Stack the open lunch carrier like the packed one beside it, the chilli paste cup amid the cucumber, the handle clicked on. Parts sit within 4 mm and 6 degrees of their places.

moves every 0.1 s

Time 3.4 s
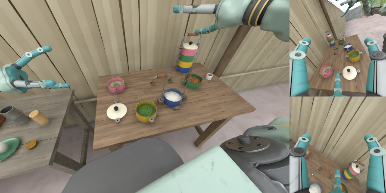C546 R541512358448507585586501552142t500418647i571541647m429541647e628546297 L421552329590507542543483411142t500582647i571459647m429459647e378595253 E476546

R500499498 L500499498
R499498501497497505500 L497498495499500502500
R498498505492493513500 L494495488497499504500
R494496509486488523500 L489492481492496512500
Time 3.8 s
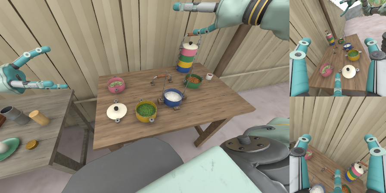C546 R540511360444507583583510555142t500418647i571541647m429541647e628548298 L420552327590510542544482412142t500582647i571459647m429459647e377595253 E476546

R489494511481482529500 L487489475486492522500
R485493509479481528500 L486488473482489530500
R484494505481483521500 L487488474481486532500
R484497502483486515500e512463477 L489490477482486531500
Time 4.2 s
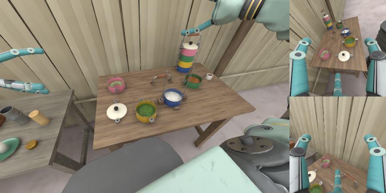C546 R536510362429505570565543563142t500418647i571541647m429541647e626554302 L416550321578541547557482420142t500582647i571459647m429459647e367578246 E476546

R484500501484489510500e513442466 L490491480483485529500
R481506501484493505500e508432467 L491492482486485526500
R477511500485495500500e497435480 L492492483488485525500
R472515500485496496500 L493493484489485523500
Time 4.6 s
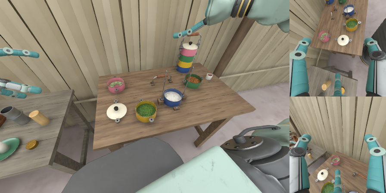C546 R529512363422511561555559559142t500418647i571541647m429541647e629534292 L412549315552570549575490434142t500582647i571459647m429459647e362559244 E476546

R468518501484498492500 L492493483489484525500
R459523502481502485500 L491492480489480531500
R449528502478506477500 L489491475490476536500
R442533502476513467500e413393515 L488490472492475536500
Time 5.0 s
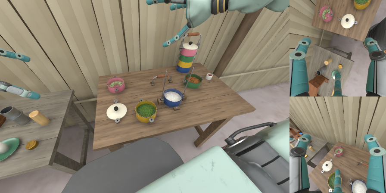C546 R517520364425535557564562546142t500418647i571541647m429541647e619509291 L408547309515588546587510452142t500582647i571459647m429459647e362540243 E476546

R443536503476517461500e396408525 L487490472495478530500
R454536503481519461500e399434529 L488492478497486520500
R466534502485517466500e409457527 L491494484499492511500
R477532501489516470500e426482533 L494496489499497505500e501489490
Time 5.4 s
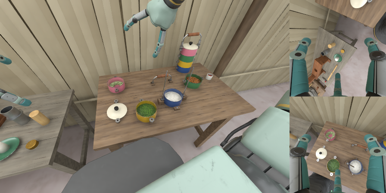C546 R502533366460574555592536518142t500418647i571541647m429541647e587483299 L404545301481589542589534469142t500582647i571459647m429459647e366525240 E476546

R486527501492514474500e444503542 L498497492e500494492
R492522501495512478500e459520550
R497514501497508486500e475521539
Re487514523
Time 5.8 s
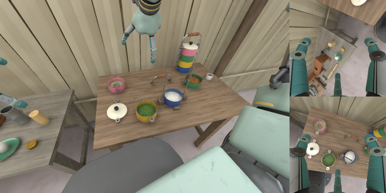C546 R499542366489585552599511502142t500418647i571541647m429541647e572485313 L403544300479589541589535469142t500582647i571459647m429459647e366523238 E476546

hold
hold
hold
hold
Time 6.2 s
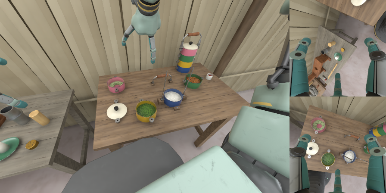C546 R499542366492585552600509501142t500418647i571541647m429541647e571486314 L403544299479589541589535469142t500582647i571459647m429459647e365523238 E476546

hold
hold
R502499499 L501498499
hold
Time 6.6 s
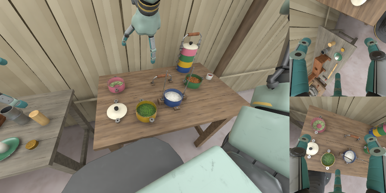C546 R499542366492585552600509501142t500418647i571541647m429541647e571486314 L403544300479589541589535469142t500582647i571459647m429459647e365523238 E476546

hold
hold
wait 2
R501503499e497505502 L501503499e500505501
R501510499e497512502 L501511499e500512501
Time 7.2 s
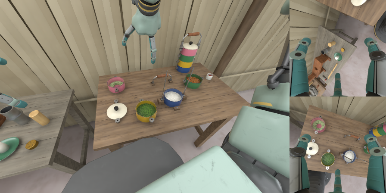C546 R499542366491585552600510501142t500418647i571541647m429541647e571486314 L403544299479589541589535469142t500582647i571459647m429459647e365522238 E476546

R501518499e497520502 L501519499e500520501
R501522499e497524501 L500522499e500524501
R501518499e497521501 L500517500e501520502
Re497513501
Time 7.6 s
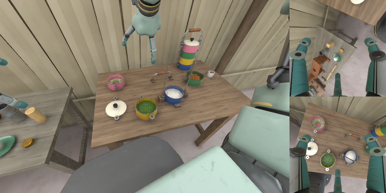C546 R499543366492585552600509501142t500418647i571541647m429541647e571486314 L403544299479589541589535469142t500582647i571459647m429459647e365523238 E476546

L501501499
hold
hold
L501500499
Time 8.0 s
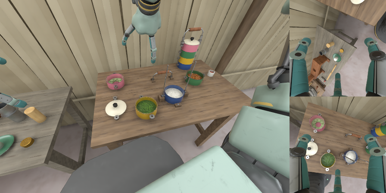C546 R499542366491585552600510501142t500418647i571541647m429541647e571486314 L403544300479589541589535469142t500582647i571459647m429459647e365522238 E476546

hold
hold
B501496498
B502487493
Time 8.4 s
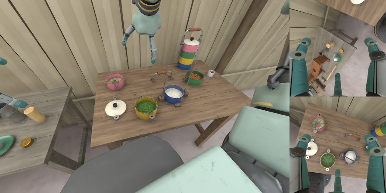C546 R499542366492585552600509501142t500418647i571541647m429541647e572486314 L403544300479589541589535469142t500582647i571459647m429459647e366523238 E476546

B504475487
B505463480
R507501503 B507452475
B508442470
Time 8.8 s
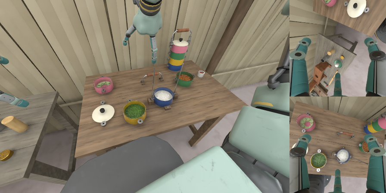C546 R500542367492585552600509501142t500418647i571541647m429541647e573487315 L404544300479589541589535469142t500582647i571459647m429459647e367522239 E476546

R502499500500500500500 B509435466
B508431463
B508429462
R501498497 B509429463
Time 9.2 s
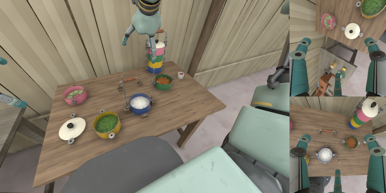C546 R499542366492585552600509501142t500418647i571541647m429541647e567486313 L403544299479589541589535469142t500582647i571459647m429459647e363523234 E476546

B509431464
B508437467
B507444470
B507453475
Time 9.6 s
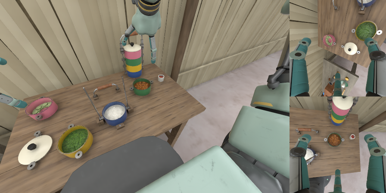C546 R499542366491585551600510501142t500418647i571541647m429541647e570486313 L403544299479589541588535469142t500582647i571459647m429459647e364523237 E476546

B506463480
B504475487
B502488493
hold
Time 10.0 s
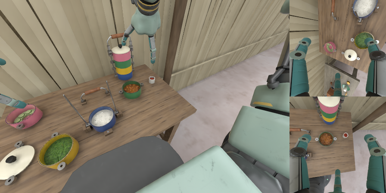C546 R498542366491585552600510501142t500418647i571541647m429541647e569486313 L402544299479589541588535469142t500582647i571459647m429459647e364523236 E476546

hold
hold
hold
hold
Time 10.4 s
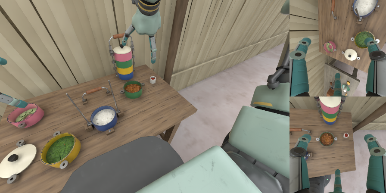C546 R499542366492585552600509501142t500418647i571541647m429541647e572486314 L403544300479589541589535469142t500582647i571459647m429459647e366523238 E476546

hold
hold
hold
E501500
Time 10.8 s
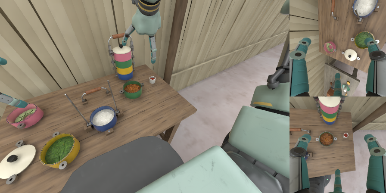C546 R499542366492585552600509501142t500418647i571541647m429541647e571486314 L403544300479589541589535469142t500582647i571459647m429459647e365523238 E476546

E514501
E542502
E577504
E606506
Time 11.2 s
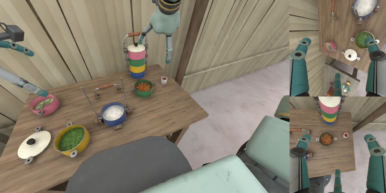C546 R515542365498585552599509489142t500418647i571541647m429541647e581486305 L412544311484589543584535459142t500582647i571459647m429459647e367523254 E483547

E618506
E608506
E579504
hold
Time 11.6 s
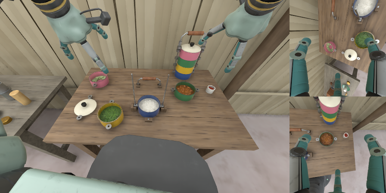C548 R571542346521585548585509448142t500418647i571541647m429541647e605486263 L454543341504589546559535427142t500582647i571459647m429459647e390522308 E508548

hold
hold
hold
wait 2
R500500499 L500500498
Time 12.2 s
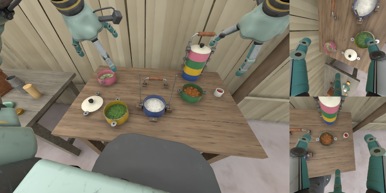C548 R579542340524585547581509442142t500418647i571541647m429541647e607485256 L462543344507589545553535423142t500582647i571459647m429459647e396522316 E512548

R499507502e504508509 L500506497
R498516506500500501500e509516517 L500516494499500500500
R497530512500499503500e516530527 L500529491497500500500
R496542518501498505500e518536531 L500541488495500501500
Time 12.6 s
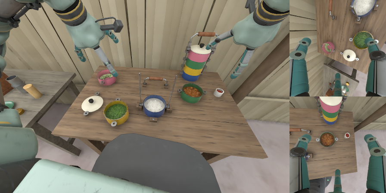C548 R579548343522586547581510442142t500418647i571541647m429541647e609490260 L462550342507590544553534422142t500582647i571459647m429459647e395525317 E512548

R495555522501497507500e518542532 L499552486491500501500
R493562525501497509500e515543532 L499560483488500501500
R492567526500497510500e511545534 L498565482483500500500
R491567527498497509500e505541534 L498566482481500500500
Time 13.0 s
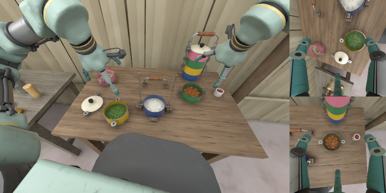C548 R576568351513587547581518445142t500418647i571541647m429541647e614503270 L462570336506595531553523418142t500582647i571459647m429459647e393537319 E512548

R492566527496497507500e498538535 L498564483480500500500
R493563526495498505500 L498561484480500500500
R494554522496499504500 L499552486484500500500
R495544517497499502500e494532526 L499542488489500500500
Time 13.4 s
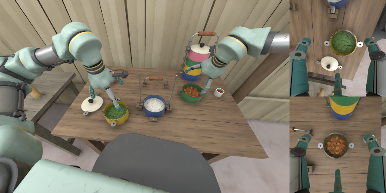C548 R574587359507590543581520445142t500418647i571541647m429541647e613514281 L461588331506599511553506416142t500582647i571459647m429459647e392551319 E512548

R496533512e497530520 L500531490494500500500
R498525508 L500523491
R499515504500500501500 L500514494
R500507501
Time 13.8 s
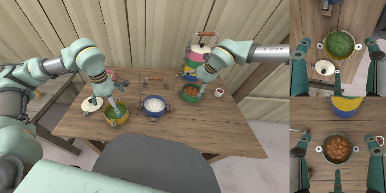C548 R573598363505591542581520445142t500418647i571541647m429541647e612522286 L461598328506600506553502415142t500582647i571459647m429459647e391557318 E512548

hold
R501499499501500500500
hold
hold
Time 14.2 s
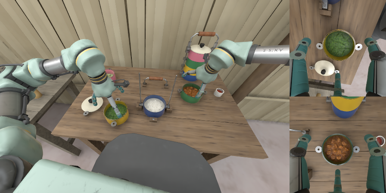C548 R573598363505590542581521446142t500418647i571541647m429541647e613523286 L461598328506600506553502415142t500582647i571459647m429459647e390558318 E512548

hold
L500507499499500497500
L499516500498500493500
L498528500496500487500
L497534500496500484500
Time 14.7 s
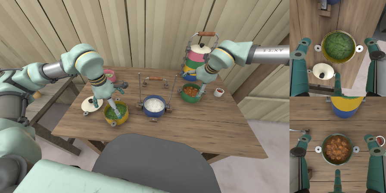C548 R573598363505590542581521446142t500418647i571541647m429541647e613523286 L461602329512599504553497415142t500582647i571459647m429459647e387562315 E512548

L498536499497500487500
L499533499499500492500t500496500i496502500m504502500
L500526499t500488500i489506500m511506500
L501519499500500499500t500488500
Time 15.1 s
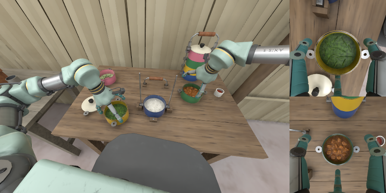C548 R573598363505590542581521446142t500418647i571541647m429541647e613523286 L461614329524597501552488415139t500577647i567461647m433461647e382570307 E512548

L501510499t500490500i491506500m509506500
Lt500493500i491506500m509506500
Lt500497501i494503501m505503501
Lt500489503i479512502m520511502
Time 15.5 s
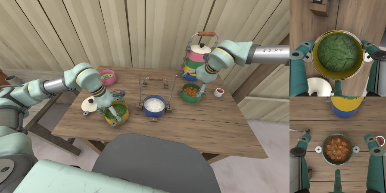C548 R573598363505590542581521446142t500418647i571541647m429541647e613523286 L461617329524597501552488415122t500570646i559466646m441466647e381572306 E512548

Lt500476503i464521499m535520499
Lt500470501i459524496m541523496
Lt500470501
hold
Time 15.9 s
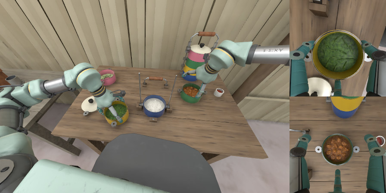C548 R573598363505590542581521446142t500418647i571541647m429541647e613523286 L461617329524597501552488415119t500569648i558466647m443467647e381572307 E512548

Lm539523496
Li460524496
L500496499
L500489499
L500477499
L500463500500498500500
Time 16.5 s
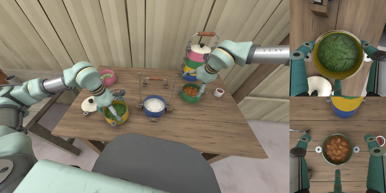C548 R573598363505590542581521446142t500418647i571541647m429541647e613523286 L461614328524597501552488415119t500568648i558466647m443467647e381570307 E512548

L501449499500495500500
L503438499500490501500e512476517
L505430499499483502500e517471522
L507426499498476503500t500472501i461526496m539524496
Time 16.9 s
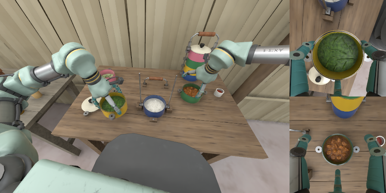C548 R573598363505590542581521446142t500418647i571541647m429541647e613523286 L461597329523597503560488421119t500568648i558466647m443467647e384563311 E512548

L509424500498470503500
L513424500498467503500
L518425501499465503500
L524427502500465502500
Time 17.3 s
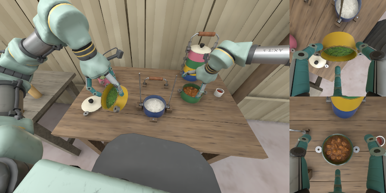C548 R573598363505590542581521446142t500418647i571541647m429541647e613523286 L465572329518598508584489447067t500550649i533483647m468482647e393548320 E512548

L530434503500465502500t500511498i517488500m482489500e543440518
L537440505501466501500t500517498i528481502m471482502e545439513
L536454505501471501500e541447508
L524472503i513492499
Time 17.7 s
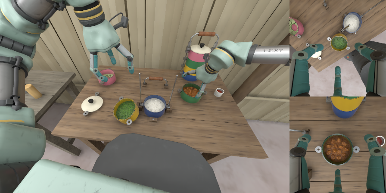C548 R573598363505590542581521446142t500418647i571541647m429541647e613523286 L474554331512598513597491479089t500557648i544475647m456475648e408527325 E512548

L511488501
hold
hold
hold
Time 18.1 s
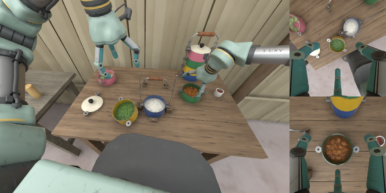C548 R573598363505590542581521446142t500418647i571541647m429541647e613523286 L478549332510598515599491490103t500560647i551470647m449470647e411524325 E512548

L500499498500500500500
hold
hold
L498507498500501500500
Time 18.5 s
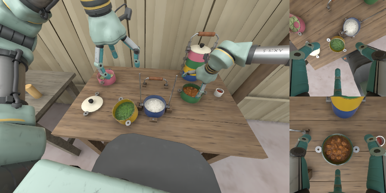C548 R573598363505590542581521446142t500418647i571541647m429541647e613523286 L478549332510598515599491490103t500560647i551470647m449470647e411524325 E512548

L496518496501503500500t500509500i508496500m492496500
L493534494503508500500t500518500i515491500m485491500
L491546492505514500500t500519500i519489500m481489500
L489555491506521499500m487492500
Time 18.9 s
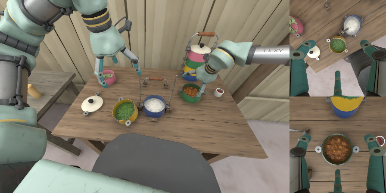C548 R573598363505590542581521446142t500418647i571541647m429541647e613523286 L477556331511598516598491485126t500572647i561465647m439465647e407531326 E512548

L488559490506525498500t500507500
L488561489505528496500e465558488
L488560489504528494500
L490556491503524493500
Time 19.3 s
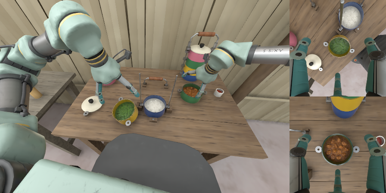C548 R573598363505590542581521446142t500418647i571541647m429541647e613523286 L473576328518597518590491457142t500582647i572459647m429459647e397548323 E512548

L492549493502518494500
L495538495501511496500
L497528497
L499516498
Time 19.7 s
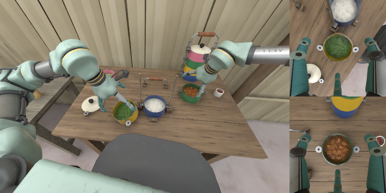C548 R573598363505590542581521446142t500418647i571541647m429541647e613523286 L471592326528595516579486440142t500582647i572459647m429459647e389560316 E512548

hold
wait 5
L501498499
hold
hold
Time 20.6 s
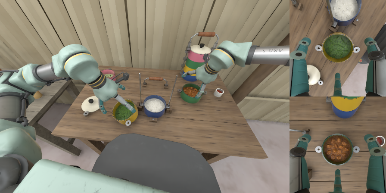C548 R573598363505590542581521446142t500418647i571541647m429541647e613523286 L471595326528595515578486439142t500582647i572459647m429459647e388562315 E512548

L499507498501501499500
L499516498502502498500
L500528499504504496500
L502533501504504496500
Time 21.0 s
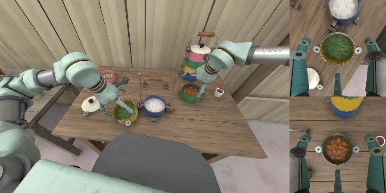C548 R573598363505590542581521446142t500418647i571541647m429541647e613523286 L471601326531593517576486437142t500582647i572459647m429459647e386564313 E512548

L504534502504504497500
L505530503502502498500t500495500i496502500m503502500
L505523502t500488500i489506500m510506500
L504516502
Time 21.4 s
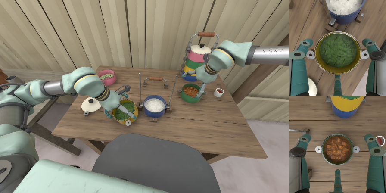C548 R573598363505590542581521446142t500418647i571541647m429541647e613523286 L472611327534592518574485435133t500574647i564463647m436463647e384571310 E512548

L503509500t500491499i491505499m509505499
Lt500494499i491505499m509505499
Lt500494500i491505500m509505500
Lt500500501i493504501m506504501
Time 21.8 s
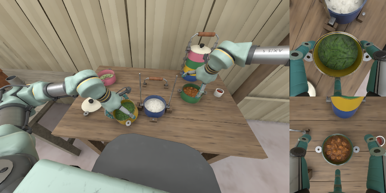C548 R573598363505590542581521446142t500418647i571541647m429541647e613523286 L473613327534592518574485435120t500569646i558466646m442466646e385573310 E512548

Lt500488503i478513502m521513502
Lt500475502i463521498m536521498
Lt500469501i459523496m541523496
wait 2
L499492499
